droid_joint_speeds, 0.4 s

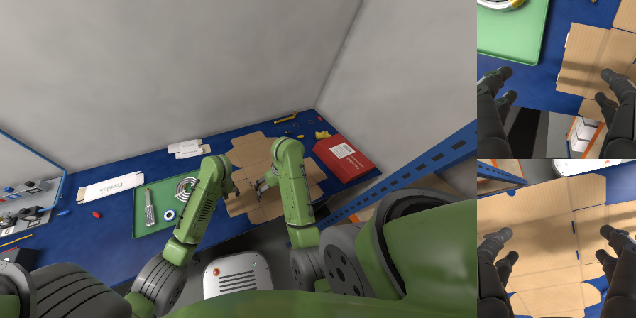R joints 1 -49 86 79 107 163 14, 368 -202 127, -2 1 -100, -3 100 1, 112, tips 18 -64 147, 18 64 147, -18 64 147, -18 -64 147. L joints -34 -35 79 71 119 147 -93, 375 13 104, 5 1 -100, 39 -92 1, 112, tips 18 64 147, 18 -64 147, -18 -64 147, -18 64 147. Torso joints 691. Base. Head -10 54. Camera 103 -13 748, 58 -10 -81, -17 -99 0

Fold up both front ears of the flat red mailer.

[0.13, 0.54, -0.11, -0.65, 0.46, -0.45, 0.21, 0.31, 0.000, 0.018, 0.000, 0.000, -0.036, 0.000, 0.000, -0.036, 0.000, 0.000, 0.036, 0.000, -0.26, 0.19, -0.27, 0.12, -0.09, 0.03, 1.50, 0.30, 0.000, -0.016, 0.000, 0.000, 0.034, 0.000, 0.000, 0.034, 0.000, 0.000, -0.034, 0.000, -0.008, 0.000, 0.000, 0.000, 0.00, 0.00]
